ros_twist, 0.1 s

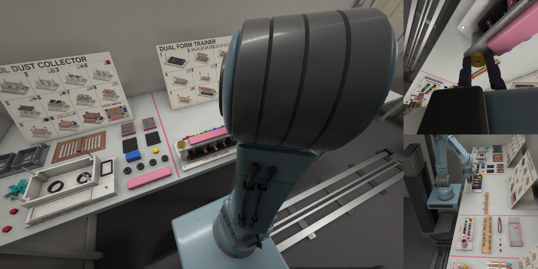R 316 -154 110, 0 0 -100, 57 82 -1, 24. Base. Camera 13 155 502, 61 -26 -75, -38 -92 0

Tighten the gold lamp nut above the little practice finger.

twist: {linear: {x: 0.000, y: 0.000, z: 0.000}, angular: {x: 0.00, y: 0.00, z: 0.00}}
gripper: {position: 0.014}
cmd_vel: {linear: {x: 0.000, y: 0.000}, angular: {z: 0.00}}
